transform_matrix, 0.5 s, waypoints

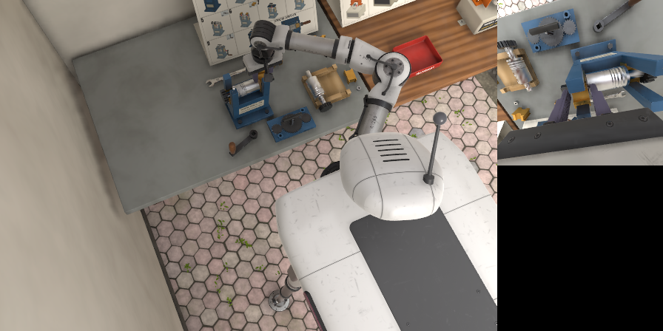R 727 4 166, -1 0 -100, 0 100 0, 37. Base. Camera -6 351 1587, 31 -12 -94, -39 -92 -1
matrix: -1.000 0.001 -0.007 0.727 0.001 1.000 0.002 0.004 0.007 0.002 -1.000 0.166; gripper: 0.037
base: 0.000 0.000 0.000

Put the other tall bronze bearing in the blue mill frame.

matrix: -0.989 -0.151 -0.005 0.722 -0.151 0.989 0.001 -0.045 0.005 0.002 -1.000 0.246; gripper: 0.048
